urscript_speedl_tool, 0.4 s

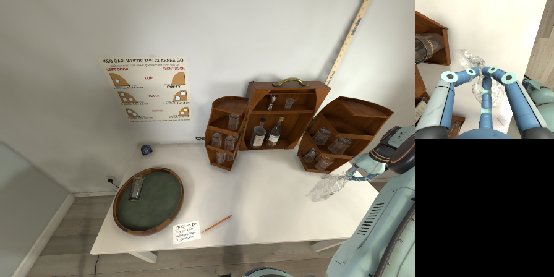R 692 593 366, 0 100 0, -49 0 -87, 8, tips 0 -18 147, 9 -3 146, -5 8 144. Base. Head -3 43. Camera 784, 0 68 73, 100 0 0

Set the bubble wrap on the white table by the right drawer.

speedl(in_tool([0.030, 0.032, 0.135, 0.00, 0.00, 0.43]), a=5)
rq_move(255)
set_thumb([0.000, 0.000, 0.000])
set_index([0.000, 0.000, 0.000])
set_middle([0.000, 0.000, 0.000])
set_base([0.000, 0.000, 0.000])
set_head([0.00, 0.00])
